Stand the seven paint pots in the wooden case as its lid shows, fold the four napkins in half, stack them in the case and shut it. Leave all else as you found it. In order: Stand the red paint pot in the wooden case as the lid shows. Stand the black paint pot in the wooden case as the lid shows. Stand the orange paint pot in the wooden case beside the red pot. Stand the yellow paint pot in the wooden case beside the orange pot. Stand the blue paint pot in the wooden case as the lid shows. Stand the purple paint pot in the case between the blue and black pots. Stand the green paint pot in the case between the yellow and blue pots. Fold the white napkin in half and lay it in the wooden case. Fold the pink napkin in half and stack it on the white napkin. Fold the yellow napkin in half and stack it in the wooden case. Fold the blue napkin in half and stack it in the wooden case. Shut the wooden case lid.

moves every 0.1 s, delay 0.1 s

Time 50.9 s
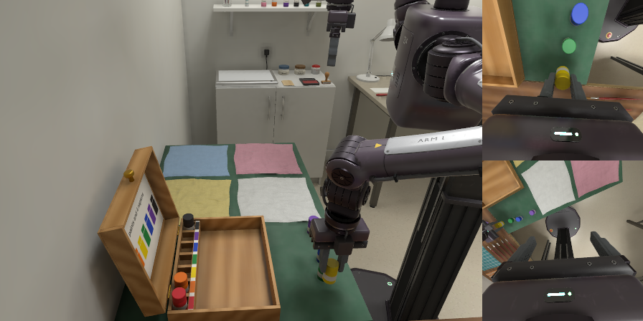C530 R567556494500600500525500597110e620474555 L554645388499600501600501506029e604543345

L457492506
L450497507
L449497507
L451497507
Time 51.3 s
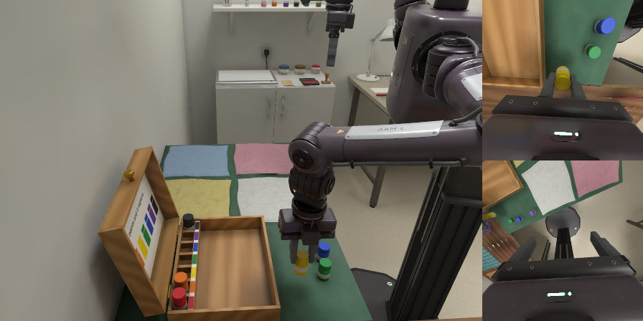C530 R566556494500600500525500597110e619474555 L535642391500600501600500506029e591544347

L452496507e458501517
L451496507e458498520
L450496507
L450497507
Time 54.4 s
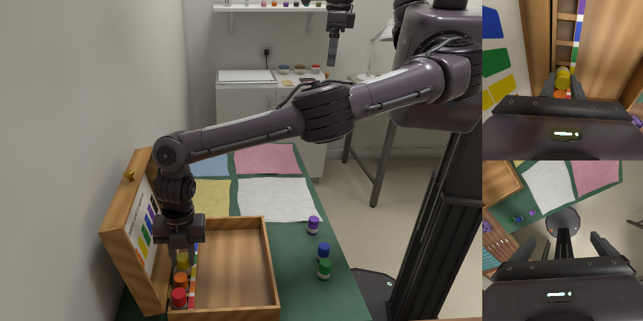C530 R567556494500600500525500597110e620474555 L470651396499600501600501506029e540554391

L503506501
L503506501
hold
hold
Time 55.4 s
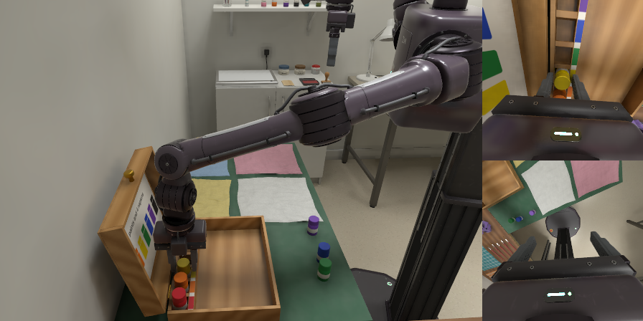C530 R567556494500600500525500597110e620474555 L471655396500600501600500506043e540556394

hold
hold
L501491501
L502484501500500500503
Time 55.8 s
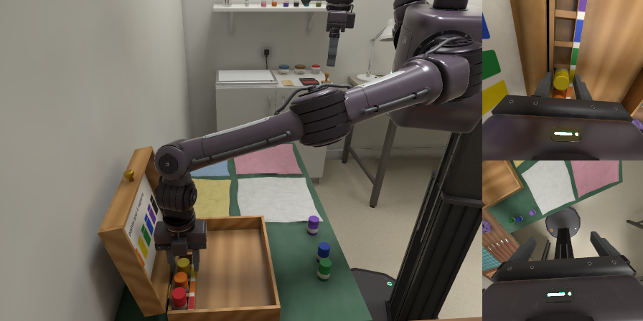C530 R567556494500600500525500597110e620474555 L471655396500600501600500506043e540556394

L504478501e502485491
L510478501
L524485501
L537493503
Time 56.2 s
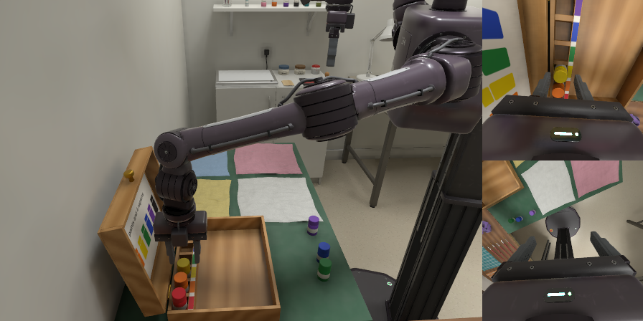C530 R567556494500600500525500597110e620475555 L472648396500600501600500506046e541550388

L546497503
L550498505
L551499506
L551499506500501500500
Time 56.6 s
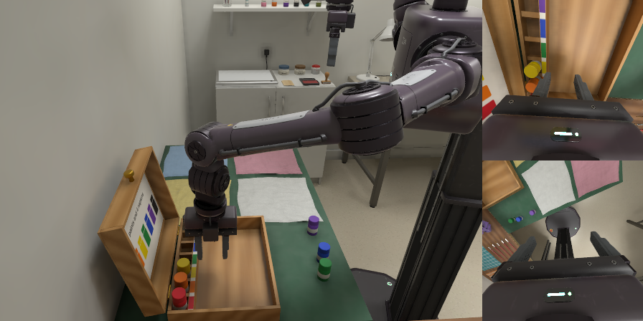C530 R567556494500600500525500597110e620475555 L490646397500600501600500506046e553548370

L551499505e527496476
L552499505e525496480
L552499505
L552500504
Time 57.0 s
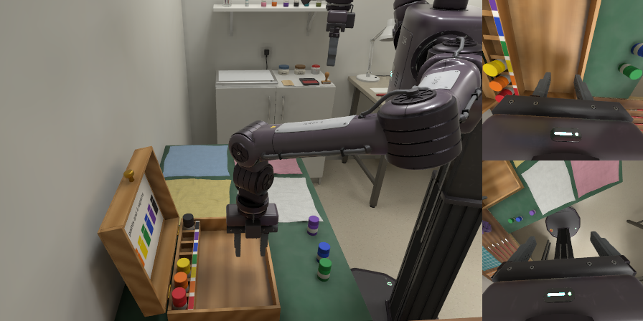C530 R567556494500600500525500597110e620474555 L512646399499600500600501505046e567546358

L551499504
L550499504
L550499504
L547500504
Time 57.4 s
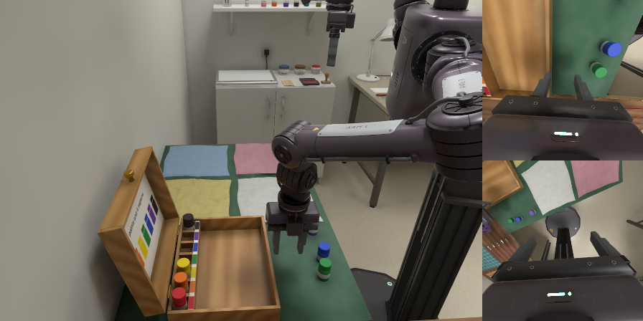C530 R567556494500600500525500597110e620474555 L535646401499600500600501505046e580546351

L540506504
L530512503
L522517501
L517520500
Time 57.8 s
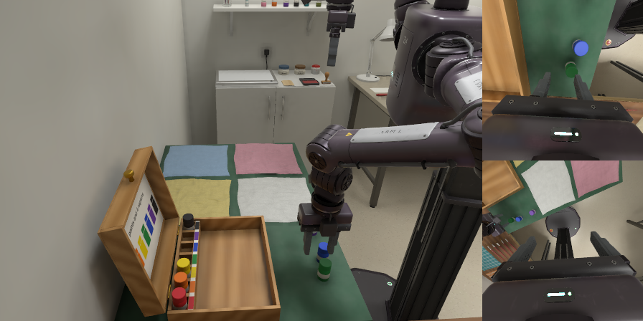C530 R567556494500600500525500597110e620474555 L552649403499600500600501505046e588545348

L510520500
L504518501
L501516501
L501513501
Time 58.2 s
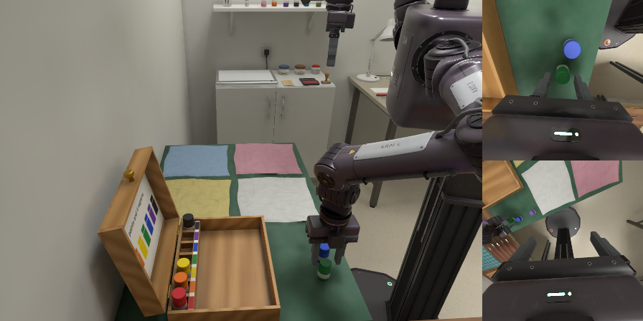C530 R567556494500600500525500597110e619474555 L556658403500600500600500505046e587546348

L501507501
hold
hold
hold
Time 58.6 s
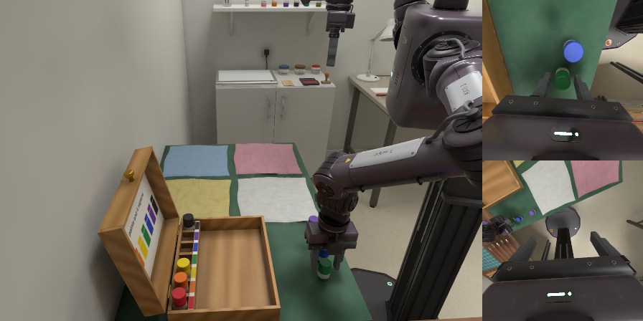C530 R567556494500600500525500597110e620474555 L556661403500600501600500505046e584547349

hold
hold
L500500501
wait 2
L501499500
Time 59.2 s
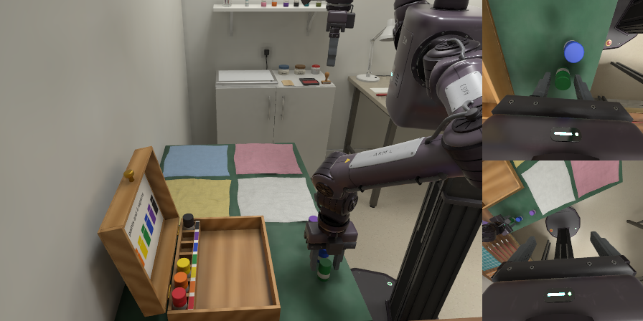C530 R567556494500600500525500597110e620474555 L556662403500600501600500505046e584547349

hold
L501499500500500500495
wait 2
L501499501
L501499501500500500495
hold
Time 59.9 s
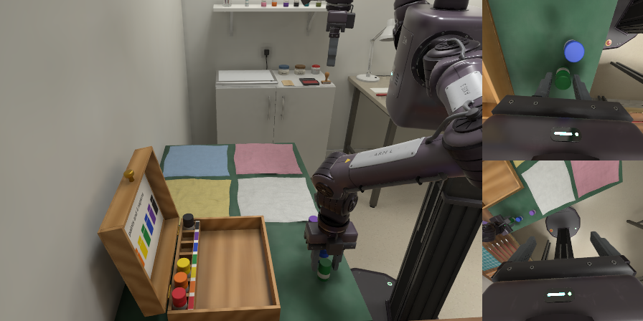C530 R567556494500600500525500597110e620474555 L556662403500600501600500505041e584547349

L501499501500500500495
hold
L501499501500500500495
hold
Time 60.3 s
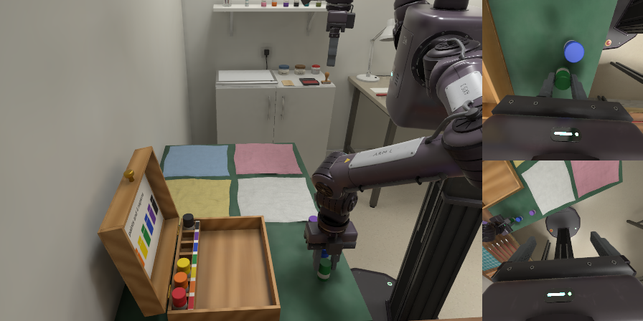C530 R567556494500600500525500597110e620474555 L556661403500600501600500505031e584547349

L501499500500500501495
hold
hold
hold
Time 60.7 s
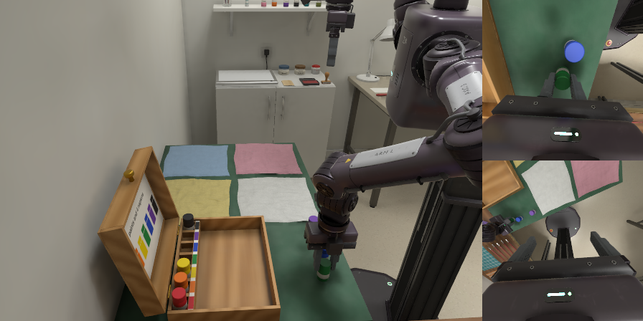C530 R567556494500600500525500597110e620474555 L556661403499600501600501505029e585547349

L501492501
L501483501
L501472500
L501465500
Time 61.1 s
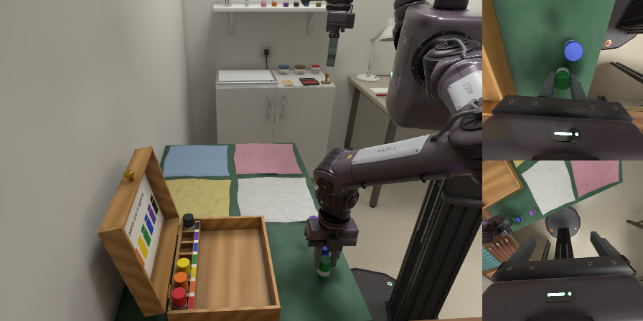C530 R567556494500600500525500597110e620474555 L556658403499600501600501505029e586546348

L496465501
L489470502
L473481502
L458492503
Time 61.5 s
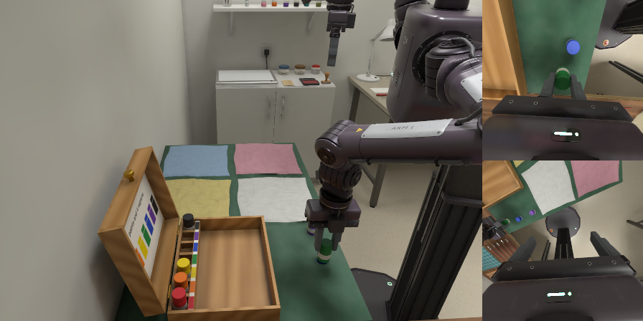C530 R567556494500600500525500597110e620474555 L554644403499600501600501505029e592544347

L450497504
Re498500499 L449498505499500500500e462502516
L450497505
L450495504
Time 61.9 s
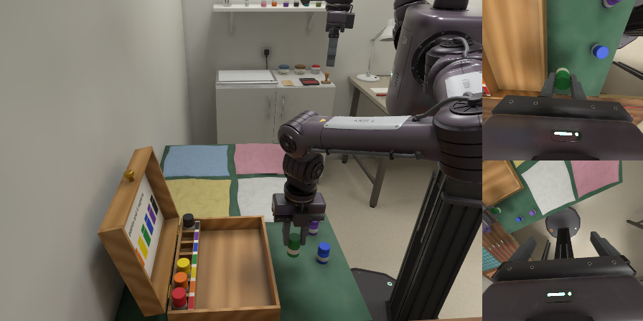C530 R566556494500600500525500597110e619474555 L533642404500600501600500505029e577546352

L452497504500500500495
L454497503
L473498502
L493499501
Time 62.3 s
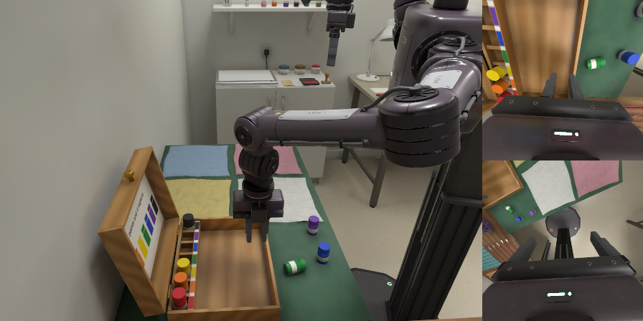C530 R567556494500600500525500597110e619474555 L511640405501600500600499505024e563546360

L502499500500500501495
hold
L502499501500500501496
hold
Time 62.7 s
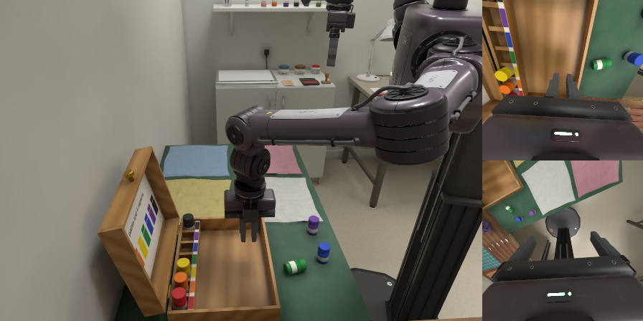C530 R567556494500600500525500597110e620474555 L509640405500600500600500505014e562546361

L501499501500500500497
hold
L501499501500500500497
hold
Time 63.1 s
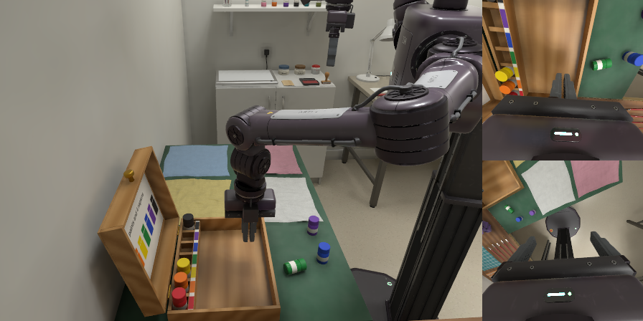C530 R567556494500600500525500597110e619474555 L509641405500600500600500505004e562546361

L502499501500500500531
L507500502
L514501503500500500534
L525502505
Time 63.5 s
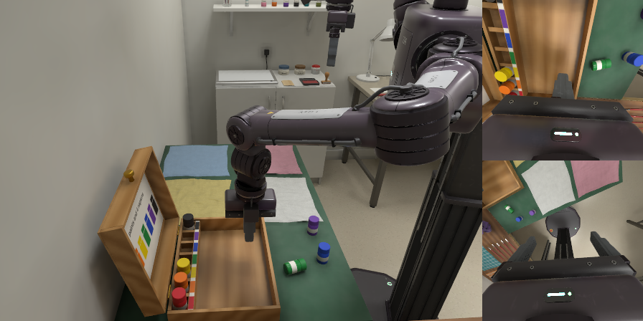C530 R567556494500600500525500597110e619474555 L510641406500600501600500505000e563546361

L535504507500500500538
L542505509
L546505510499500500513
L547506510
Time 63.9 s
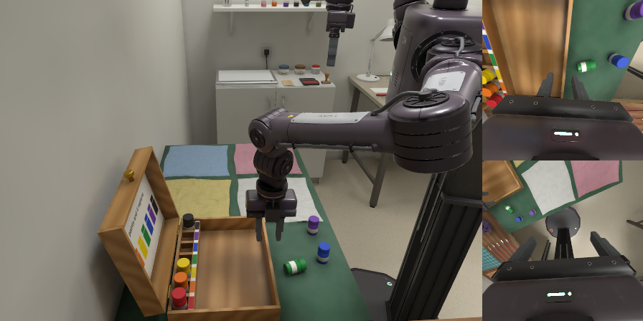C530 R567556494500600500525500597110e619474555 L523643409500600501600500505038e569547357

L546507510500500500503
L546507510
L545507510
L537510509
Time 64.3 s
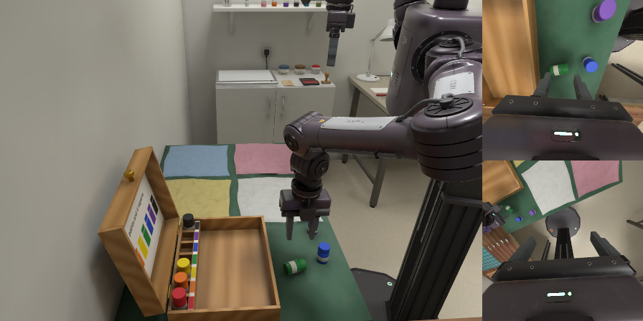C530 R567556494500600500525500597110e619474555 L543646413500600500600500505045e575547353

L528514507
L521516505
L515518503500499500500
L509519502
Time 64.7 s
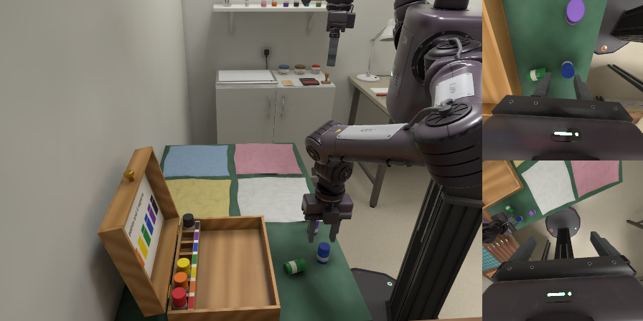C530 R567556494500600500525500597110e619474555 L556652416500600500600500505045e576549353

L504518501500500500500
L502516501e491503506
L500514501
L500509501
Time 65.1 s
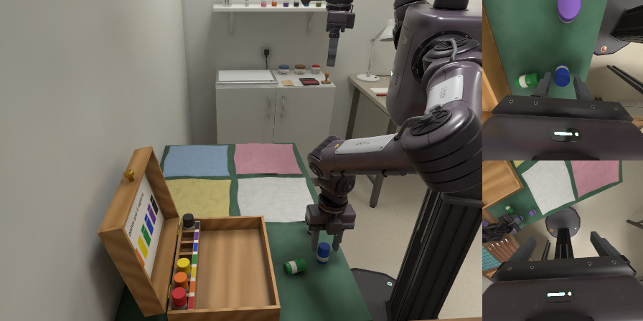C530 R567556494500600500525500597110e619474555 L559660416500600500600500506045e573551355

hold
hold
hold
L501499500500500500479
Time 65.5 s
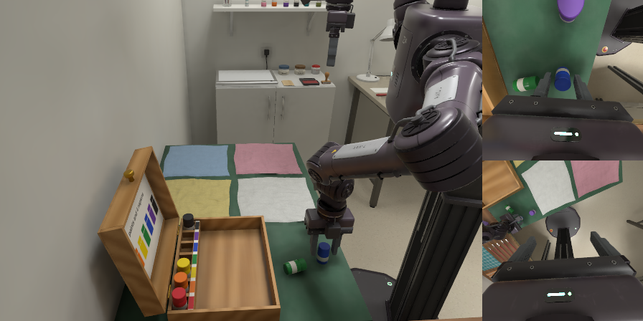C530 R567556494500600500525500597110e619474555 L559663417500600500600500506045e572552355

hold
hold
hold
L501499501
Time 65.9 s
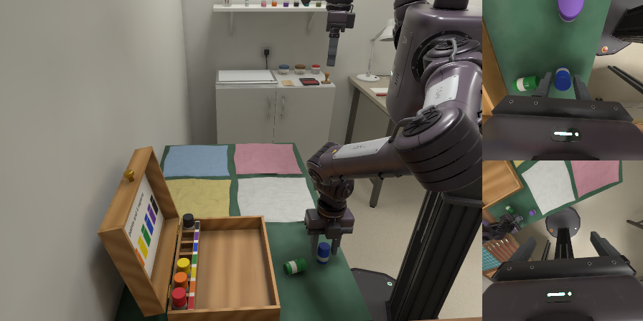C530 R567556494500600500525500597110e619474555 L558663416500600500600500506035e572552355

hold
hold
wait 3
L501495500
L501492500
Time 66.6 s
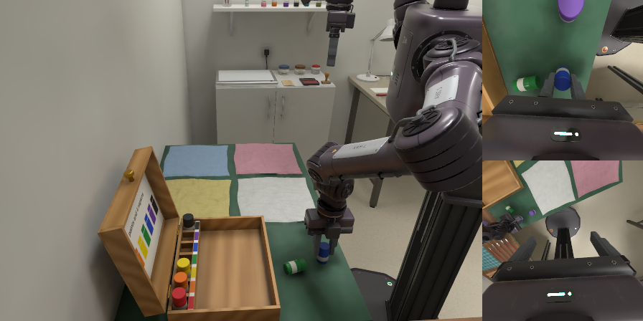C530 R567556494500600500525500597110e619474555 L559662417500600500600500506029e572552355

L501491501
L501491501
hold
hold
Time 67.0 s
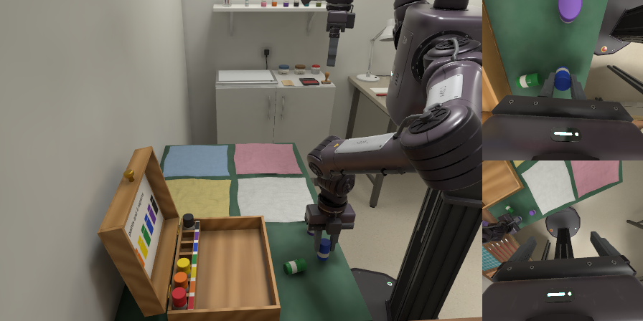C530 R567556494500600500525500597110e619474555 L558659416500600500600500506029e573551354

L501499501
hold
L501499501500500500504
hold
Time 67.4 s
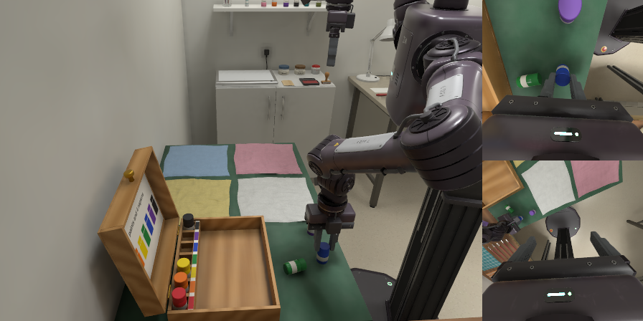C530 R567556494500600500525500597110e619474555 L558659417500600500600500506028e573551354

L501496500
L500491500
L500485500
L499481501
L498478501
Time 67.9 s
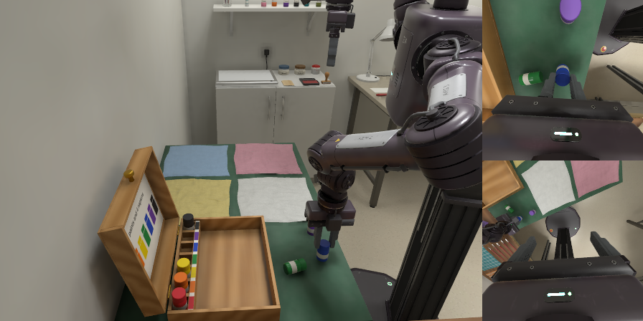C530 R567556494500600500525500597110e619474555 L558655416500600500600500506028e575550353

L495478500
L490481501
L484486501
L475491501
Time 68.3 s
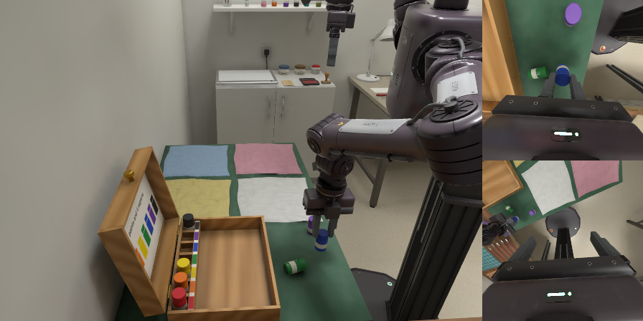C530 R567556494500600500525500597110e619474555 L555646416500600500600500506028e576548352

L467495502
L462497502
L460497502500500501500
L460497501
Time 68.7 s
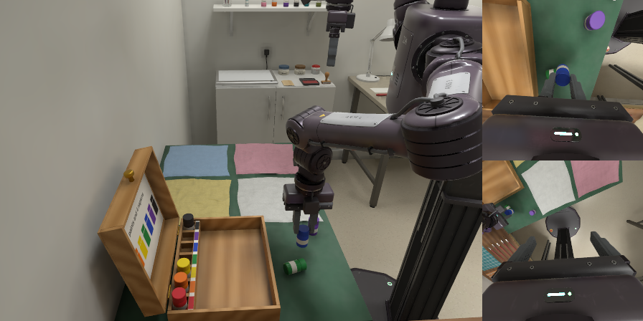C530 R567556494500600500525500597110e619474555 L541644417501600500600499506028e571548355

L461497501e480497514
L461497501
L460497501
L461498502
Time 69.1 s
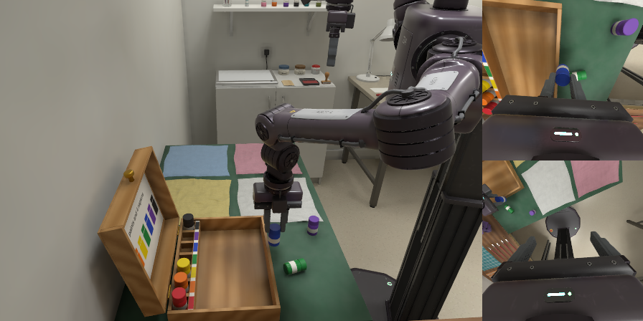C530 R567556494500600500525500597110e619474555 L523643417500600500600500506028e563547361

L461497502
L460497501
L460497501
L461497502
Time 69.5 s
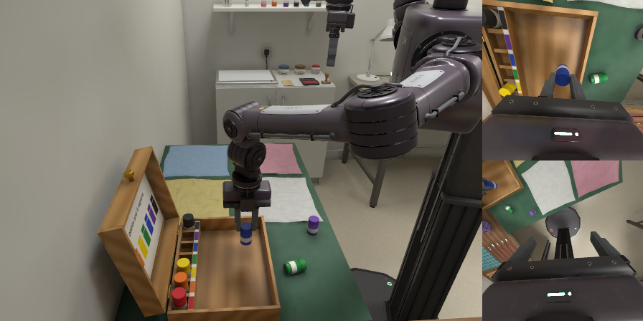C530 R567556494500600500525500597110e619474555 L505642417500600500600500506028e554548369

L461496502
L463497501
L466498501
L471501500e484500529
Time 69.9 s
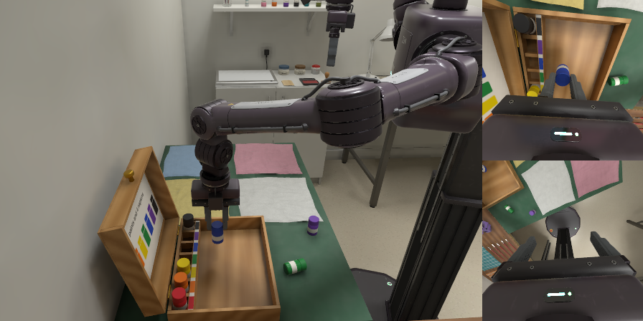C530 R567556494500600500525500597110e619474555 L487642417500600500600500506028e546548379

L475503500e485502529
L477505500e486506530
L479508500e487508533
L483509500
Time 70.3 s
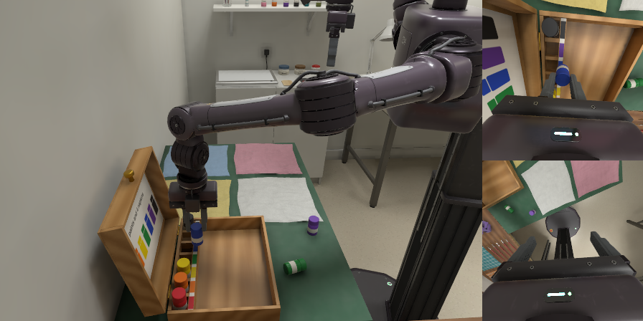C530 R567556494500600500525500597110e620475555 L475643417500600500600500506028e540549391

L490508500
L496508500
L500508500
L502505500
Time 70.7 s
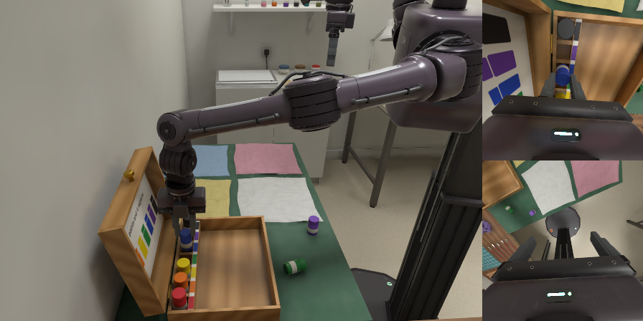C530 R567556494500600500525500597110e619474555 L469648417500600500600500506028e537552400

hold
L502499501
hold
hold
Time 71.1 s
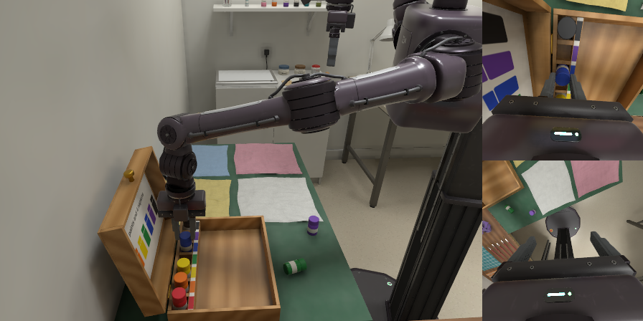C530 R567556494500600500525500597110e619474555 L469650416500600500600500506027e537553401

hold
hold
L503498500
L504498500
hold
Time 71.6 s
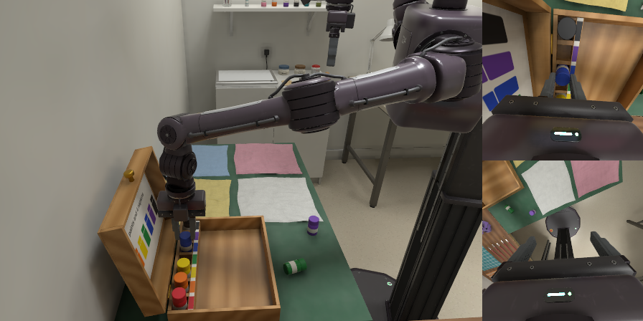C530 R567556494500600500525500597110e619474555 L469650416500600500600500506027e537553401

hold
L502501501
L502504501
L502506501
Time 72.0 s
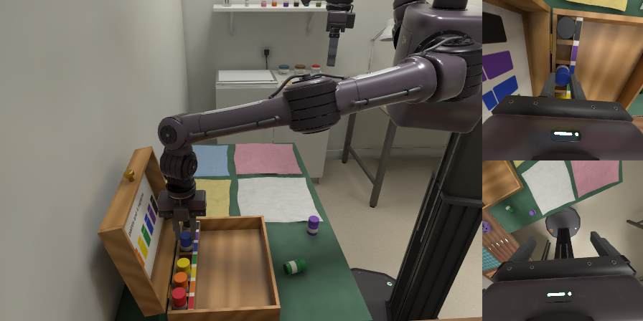C530 R567556494500600500525500597110e619474555 L469650416500600500600500506027e537554401

L502505501
hold
hold
L503500500500500500515
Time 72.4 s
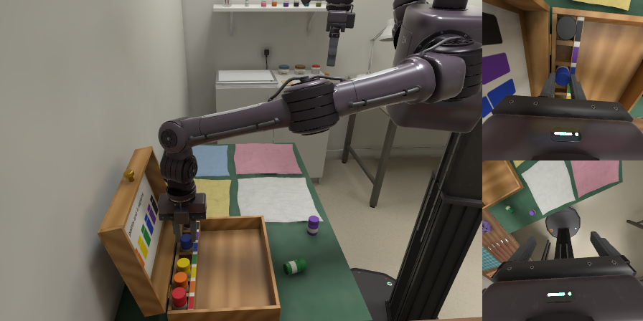C530 R567556494500600500525500597110e619474555 L469652417500600500600500506027e537555402

hold
hold
hold
hold
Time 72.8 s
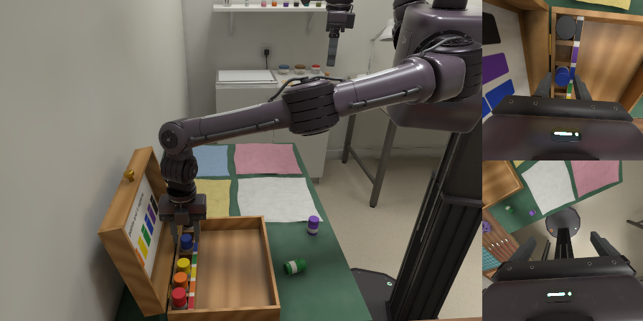C530 R567556494500600500525500597110e619474555 L469652416500600500600500506043e537555402

hold
L502498501
hold
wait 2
L503492500
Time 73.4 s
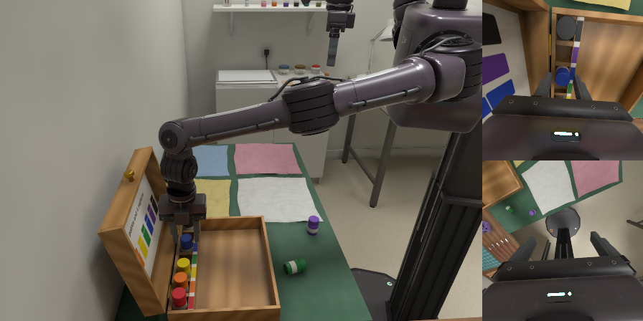C530 R567556494500600500525500597110e619474555 L469652417500600500600500506042e537555402

L505485501
L512484503
L521487506502500500500
L533492510503500500500
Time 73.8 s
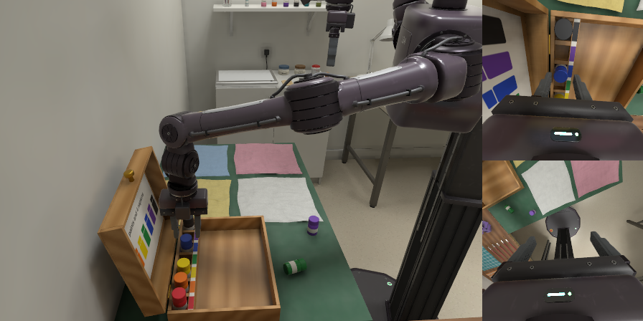C530 R567556494500600500525500597110e619474555 L471648417500600500600500506042e538552397

L544496513504500500500
L549499515505500500500
L550499516505500500500
L551499516504500500500e519499473
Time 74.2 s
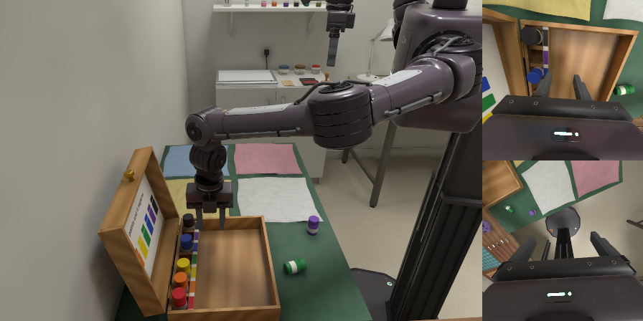C530 R567556494500600500525500597110e619474555 L488646422499600506600501506042e546551380

L550499516505500500500e517497477
L550499516505500499500
L550499515505501499500
L550499515505501500500
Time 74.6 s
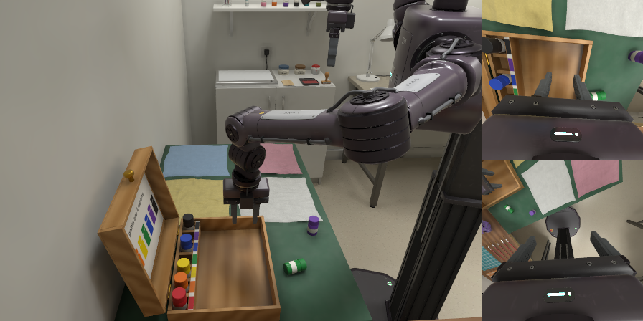C530 R567556494500600500525500597110e620475555 L509646429499599512600500506042e555551368

L549499515505500500500
L549499516505500500500
L550499515504500500500
L549499515504500500500
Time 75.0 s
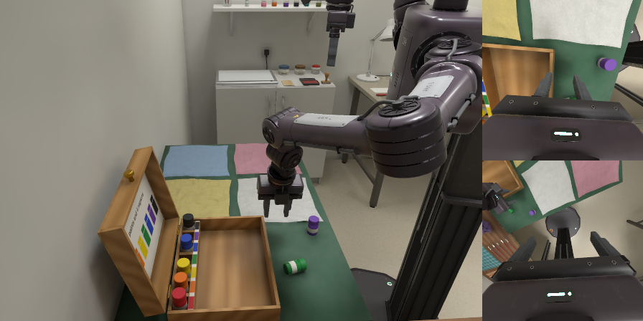C530 R567556494500600500525500597110e620475555 L531646436498598520600501506042e563551361

L546501515504500500500
L539506512503500499500
L530512509502500499500
L522517507
